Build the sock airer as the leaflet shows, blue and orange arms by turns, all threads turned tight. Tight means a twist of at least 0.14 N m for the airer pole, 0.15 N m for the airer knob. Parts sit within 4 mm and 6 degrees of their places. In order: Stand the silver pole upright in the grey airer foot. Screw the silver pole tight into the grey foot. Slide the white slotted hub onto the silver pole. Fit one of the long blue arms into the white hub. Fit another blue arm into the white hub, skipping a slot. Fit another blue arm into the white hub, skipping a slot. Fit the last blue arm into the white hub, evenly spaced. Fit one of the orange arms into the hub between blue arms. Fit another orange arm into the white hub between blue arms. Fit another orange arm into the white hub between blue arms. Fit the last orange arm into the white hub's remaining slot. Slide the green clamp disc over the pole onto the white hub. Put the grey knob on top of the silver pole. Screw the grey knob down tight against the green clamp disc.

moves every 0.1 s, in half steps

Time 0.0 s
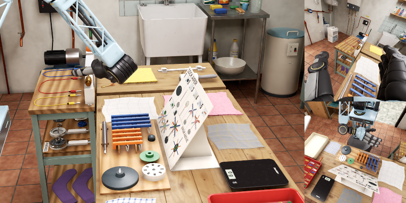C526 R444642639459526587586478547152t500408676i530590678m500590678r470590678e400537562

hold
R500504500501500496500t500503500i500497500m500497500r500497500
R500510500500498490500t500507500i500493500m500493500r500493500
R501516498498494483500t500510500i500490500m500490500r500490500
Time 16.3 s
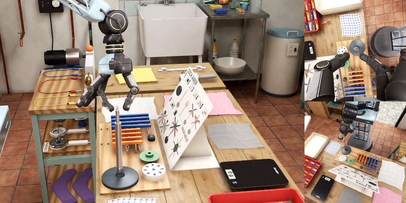C526 R469654570504595469401507508029t500471676i530625657m500523678r470619662e372527570

R503478487530506504500t500502500i500500501m500502500
R504478485529504502500r500503497
R502478484527504501500r500503497
R500480484524504501500i500501499
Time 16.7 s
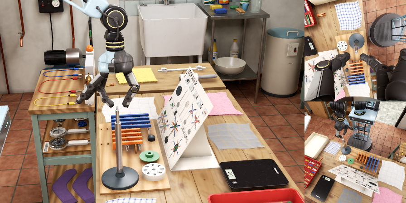C526 R469649568502599489401503512028t500473676i530624657m500524678r470616664e369525563

R501486486520504503500
R503490487516502502500
R503496490512502501500r500506495
R499498494
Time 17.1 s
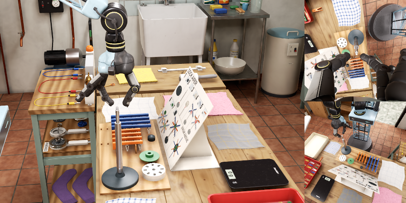C526 R470648565501600500401501514028t500473676i530625657m500525678r470616664e368525559

hold
Rr500505496
Rr500505496
R500502500r500505496
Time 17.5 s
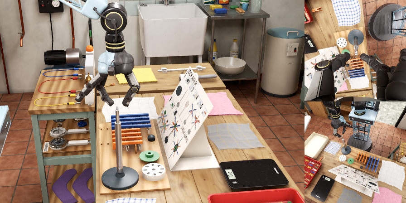C526 R469648565500600500401501514028t500473676i530625657m500525678r470621660e368525559

R498510499r500504496
R497520498
R497536498
R497550498e522506520
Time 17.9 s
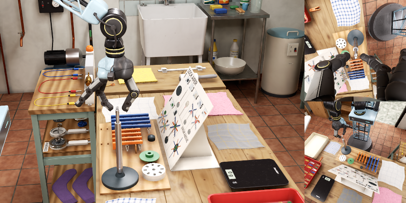C526 R469653565500600500401500514028t500473676i530625657m500525678r470624657e370525560

R497560498
R496560499
R497556498
R498548499
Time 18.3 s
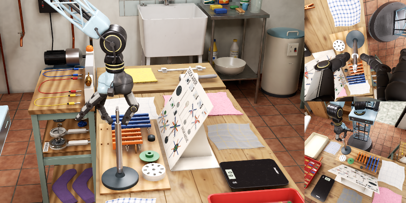C526 R468666565500600500401500514028t500473676i530625657m500525678r470624657e376527564

R500534500
R500520500
R500508500
R500502500500500500500
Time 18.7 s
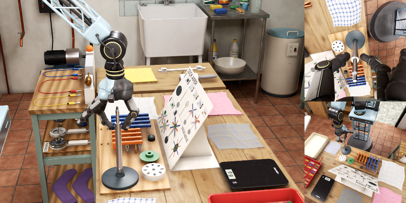C526 R468670565500600500401500514028t500473676i530625657m500525678r470624657e379528566

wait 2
Rt500502500m500499500
R502500501t500504500m500496500
Rt500504500
Rt500504500m500496500
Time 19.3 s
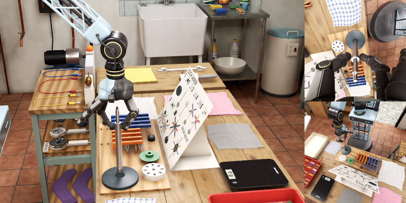C526 R469670565500600500401500514022t500476676i530625657m500522678r470624657e379528566

Rt500504500m500496500
Rt500504500m500496500
Rt500499500m500501500
R500500500500504500500t500504498i500498502m500493497r500498502
R499500502500522500500t500509496i500493506m500485494r500493506
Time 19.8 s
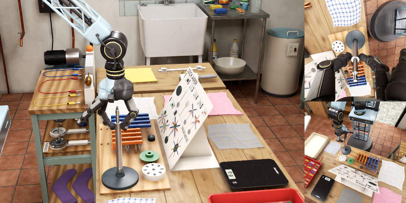C526 R469670565500600500401500517018t500478675i530624657m500520677r470624658e379528566

R499500502500544500500t500513495m500480492
R502498501500566500500i500492506r500492506
R502498501500580500500t500513496i500492506r500492506
R502498501500586500500i500492506r500492506
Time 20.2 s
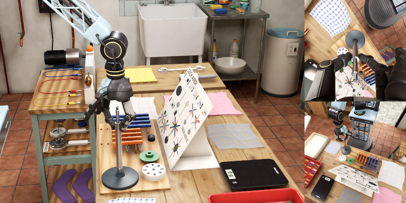C526 R468670565500600500423500563016t500479675i530614665m500519677r470614665e379529568

R502498501500586500500i500492505r500492505
R502498501500586500500i500492505r500492505
R502498501500588500500i500492505r500492505
R503498500500590500500i500492505r500492505e499506527
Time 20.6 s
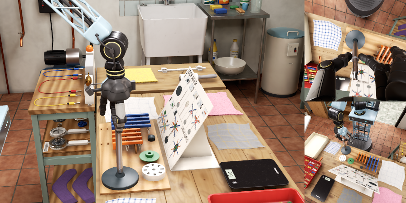C526 R468670565500600500477500597016t500479675i530605671m500519677r470605671e379529571

R503498500500590500500i500492505r500492505
R503498500500590500500i500493504r500493503
R503498500500590500500
R503498500498590499500
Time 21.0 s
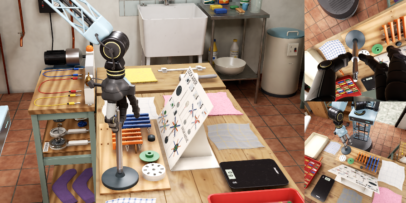C526 R469670566500600500543500590016t500479676i530598675m500519677r470597675e379530576

R503498500498590499500t500512495r500498501e498508534
R503498500500592500500
R504498498500594500500
R502498497500594500500
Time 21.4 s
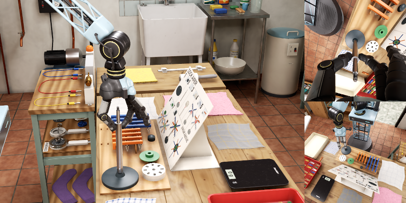C526 R469670565499600500591501542016t500479675i530597676m500519677r470595676e379532583

R501498498500596500500e497514546
R501498498498598499500
R501498498498598499500
R501498496500600500500e500522558
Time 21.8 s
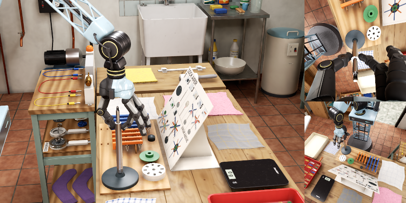C526 R469670565499600500596501471016t500479676i530597676m500518677r470595676e378535593

R501498496500602500500
R501498498498602499500e501534570
R501498496498602499500
R501498496500602500500e505544575
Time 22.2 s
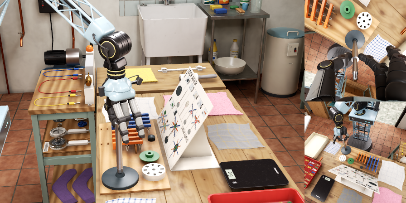C526 R469670565499600500549500413016t500479676i530597676m500518677r470595676e379542607

R501498496500604500500
R500498497498604499500e508554577
R500498497498602499500
R500498497498600499500e511560570
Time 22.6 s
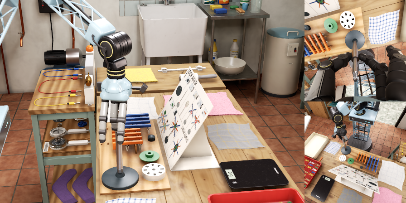C526 R469671565500600500474500403016t500479676i530597676m500518677r470595676e381553623

R500498497501598498500
R498498499501594498500e514564560
R500498497500594500500
R500498500500594500500
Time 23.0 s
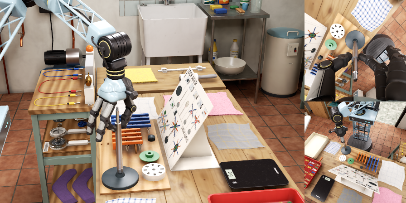C526 R469671565500600500417500444016t500479675i530597676m500519677r470595676e384567636

R500498497500594500500e517562546
R498498499500592500500
R500498500500590500500e519562538
R500498500501590498500
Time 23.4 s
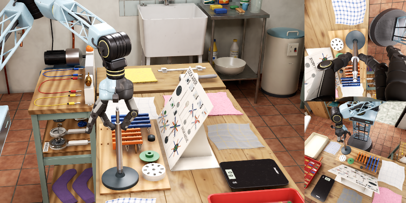C526 R468671565500600500400500509016t500479675i530597676m500519677r470595676e387580645

R500498500500590500500e518560529
R500498500500586500500
R503498500500572500500
R502498501501552498500e514534511
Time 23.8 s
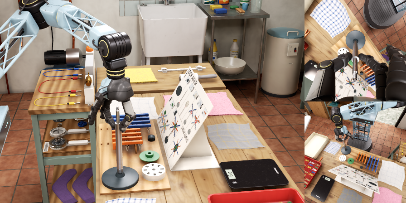C526 R468670565500600499422500563016t500479675i530597676m500519677r470595676e390591651

R501498498501528498500
hold
hold
R502498501
Rt500508497m500488496
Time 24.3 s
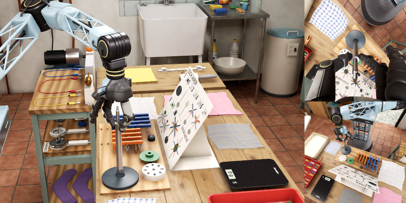C526 R468670565500600500428500569016t500479675i530597676m500519677r470595676e391594652

Rt500502499m500497499
Rt500499500m500501500
hold
R500500500500492500500t500499500
R498500499500470500500t500499500m500500499
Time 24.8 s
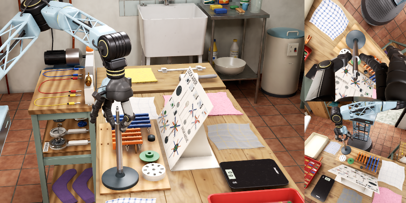C526 R469670565500600500426500567020t500478675i530597676m500521678r470595676e391594651

R498500499499448502500t500496500m500503500
R498498499499428502500t500496500m500503500
R498498499500416500500e484448475
R498500499500412500500t500498500i500512493r500513493
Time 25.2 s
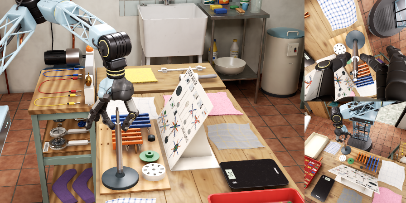C526 R468670565500600500403500524026t500474676i530597676m500524678r470595676e388584647

R501500498500410500500i500517490m500501500r500517491
R500498500500410500500t500499500i500516490r500520488e484442465
R498498499500410500500i500515489r500516489
R500500500499408502500i500512491r500513490
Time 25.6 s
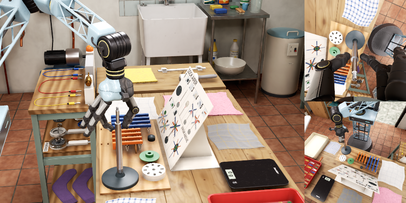C526 R468670565500600500409500458028t500473676i530615665m500524678r470615665e385571640

R501498498499406502500i500509492r500509493
R501498498500404500500i500505495r500506495e484440449
R500498500500404500500i500503498
R500500500500404500500
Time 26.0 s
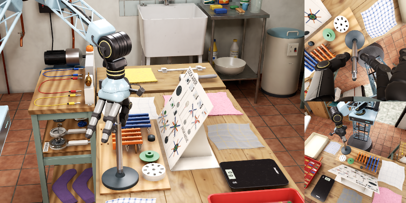C526 R468670565499600500460499409028t500473676i530624657m500525678r470625657e382558628

R501500498500404500500e488444437
R500498500500402500500
R499498502500400500500
R500498500500400500500e492452430
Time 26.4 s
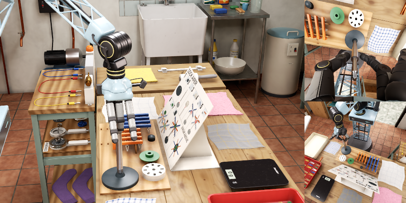C526 R469670565500600500532500405028t500473676i530625657m500525678r470624657e379546613

R501500498500400500500
R502500501500398500500e496464433
R500500500500398500500
R498500499500400500500
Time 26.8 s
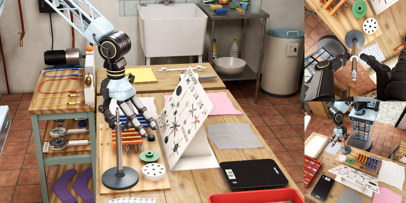C526 R469670565500600500589500454028t500473676i530625657m500525678r470624657e378538599

R500500500499402502500
R500498500500404500500e500482452
R499500502502404501500
R497500500500404500500
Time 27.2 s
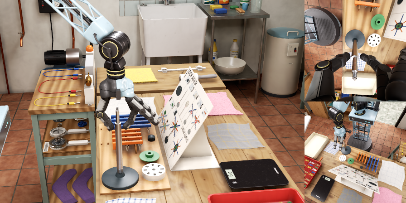C526 R469670565500600500597500525028t500473676i530625657m500525678r470624657e378533587

R500500500500406500500
R500500500500408500500e502492468
R500500500500408500500
R500500500499410502500
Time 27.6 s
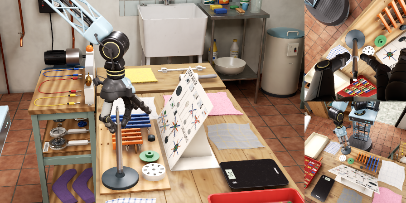C526 R469670566500600500557500582028t500473676i530625657m500525678r470624657e378531579

R498498499500412500500
R500500500502412501500
R498500499502412501500e502496481
R500500500500412500500
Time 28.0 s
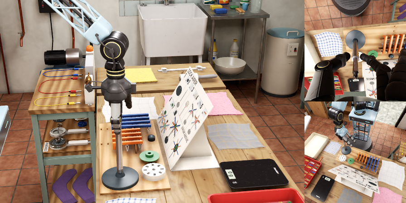C526 R469670565500600500495500600028t500473676i530625657m500525678r470624657e379530573

R497500500500410500500
R498500499500414500500
R500500500500426500500
R500500500500444500500
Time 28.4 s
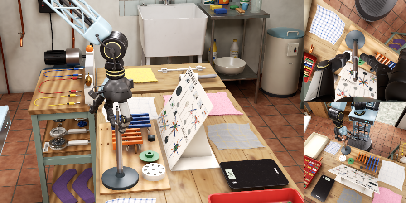C526 R468670565500600500437500578028t500473676i530625657m500525678r470624657e379529568

R500500500500470500500
hold
hold
hold
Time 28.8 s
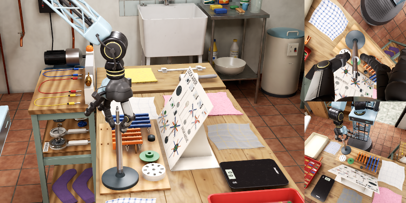C526 R468670565500600500427500569028t500473676i530625657m500525678r470624657e379529568

Rt500502500m500499500
Rt500504500m500496500
hold
Rt500504500m500496500
Rt500504500m500496500
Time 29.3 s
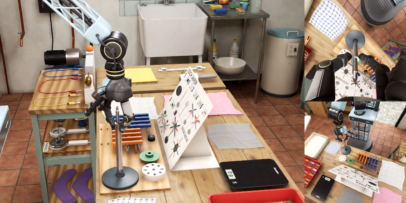C526 R468670565500600500427500569019t500478676i530625657m500520678r470624657e379529568

Rt500504500m500496500
Rt500501499m500498499
R502500501500502500500t500506498i500496503m500490496r500498502
R502500501500522500500t500511496i500493506m500483493r500494505e501502511
R500500500500546500500t500513495i500493506m500481492r500490508
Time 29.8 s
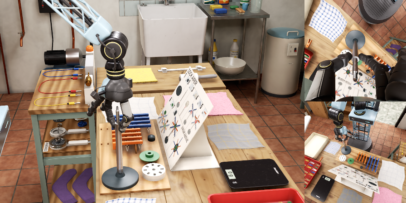C526 R469670565500600500436500576016t500479675i530620661m500519677r470621661e379529569

R499500502500568500500i500492506m500480492r500491507
R502498501500582500500i500492506r500492506
R502498501500588500500i500492506r500492505e500504523
R502498501500590500500i500492505r500492505
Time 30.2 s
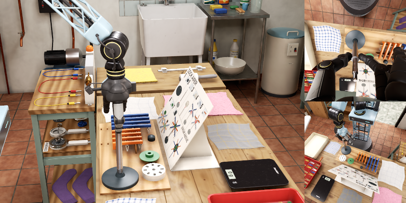C526 R469670566500600500491500600016t500479675i530611668m500518677r470610668e379530572

R502498501500590500500i500492505r500492505
R503498500500590500500i500492505r500492505
R501498498500592500500i500492505r500492505e496506530
R501498498498592499500
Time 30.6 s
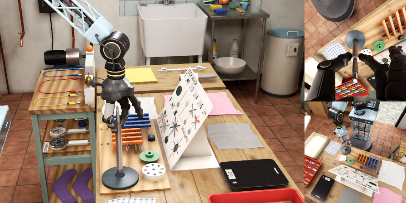C526 R469671566499600500556500583016t500479675i530602674m500518677r470601674e379531578

R503498500498592499500
R502498497500594500500e500510536
R501498498500596500500
R501498498500596500500
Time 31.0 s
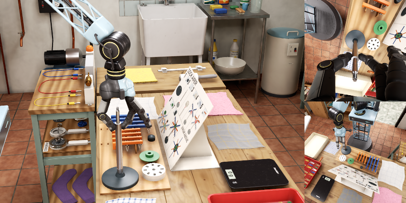C526 R469671566499600500594501535016t500479675i530599675m500518677r470599675e379533585

R501498498498596499500e498516547
R502498497498596499500
R501498498500598500500e500522558
R500498497500600500500
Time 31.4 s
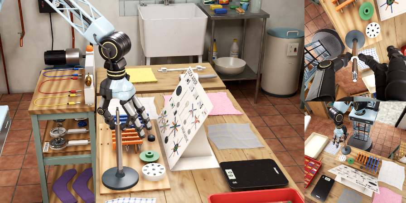C526 R469671565499600500590501456016t500478675i530599675m500518677r470599675e379537596

R500498497500600500500e501532567
R500498497500600500500
R500498497498602499500
R500498497498602499500e505546575
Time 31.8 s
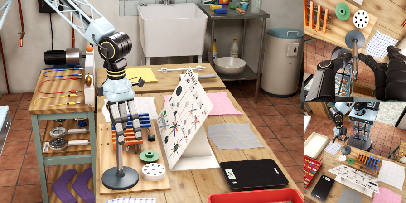C526 R469671565500600500534500406016t500478675i530599675m500518677r470599675e379544610

R498498499500600500500
R500498497500598500500e510556571
R500498497500598500500
R500498500500598500500
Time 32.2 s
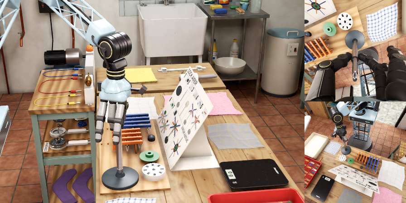C526 R469671565500600500462500408016t500478675i530599675m500518677r470599675e381556625

R500498500500596500500e513562561
R498498499500594500500
R500498500500594500500
R500498500500594500500e516562548
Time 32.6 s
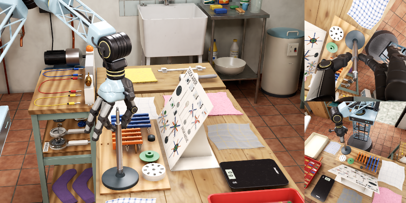C526 R468671565500600500415500447016t500478675i530599675m500518677r470599675e384569637

R500498500500592500500
R500498500500592500500e516564541
R500498500501592498500
R500498500500590500500
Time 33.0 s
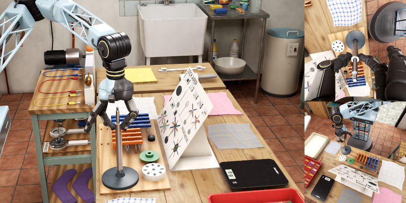C526 R468671565500600500401500514016t500479675i530599675m500518677r470599675e387582646

R500498500500586500500e519556528
R501498498500574500500
R500498500500556500500
R501498498500530500500
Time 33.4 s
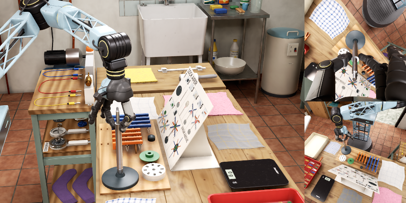C526 R468671565499600500425500566016t500479675i530599675m500518677r470599675e391592651

hold
R500498500
hold
Rt500509497m500487495
Rt500503499m500496499
Rt500499500m500501500
hold
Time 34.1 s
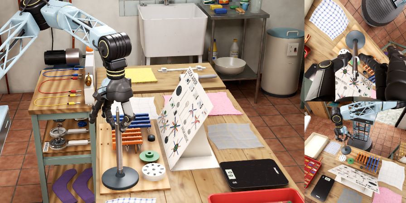C526 R468671565499600500425500567018t500478676i530599675m500520678r470599675e391593651

R500500500500494500500t500499500
R500500500500474500500t500499500m500500499e497490495
R498500499500452500500t500496500m500503500
R498500499500432500500
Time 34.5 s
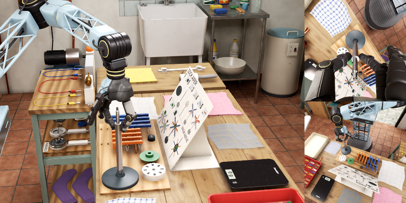C526 R468671566500600500414500552021t500476676i530599675m500521678r470599675e390590650

R498498499500418500500m500503500e484448475
R500498500500410500500t500499500i500511493m500502500r500511493
R500500500500408500500i500514491m500502500r500515491
R498498499500408500500t500499500i500515490r500515490e484442465
